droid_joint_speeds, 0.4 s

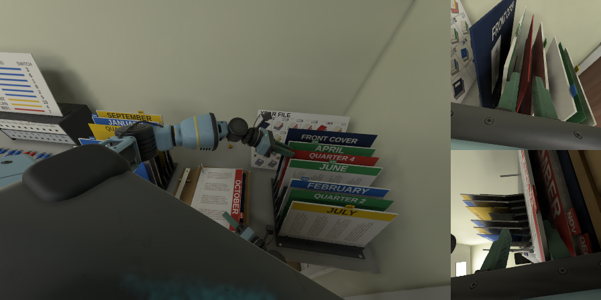R joints 11 3 -44 85 87 -27 -8, 321 156 62, 31 94 -15, 9 -19 -98, 46. L joints 73 37 -75 84 127 -29 -53, 569 44 266, 30 -90 -32, -91 -37 18, 21. Torso joints 503. Base. Head 30 45. Camera 104 41 680, 61 35 -71, 50 -87 0

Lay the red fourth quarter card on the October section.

[0.00, 0.00, 0.00, -0.01, 0.01, 0.00, -0.02, 0.59, 0.01, -0.27, -0.07, -0.27, 0.06, 0.05, -0.11, 1.00, 0.002, 0.000, 0.000, 0.000, 0.00, 0.00]
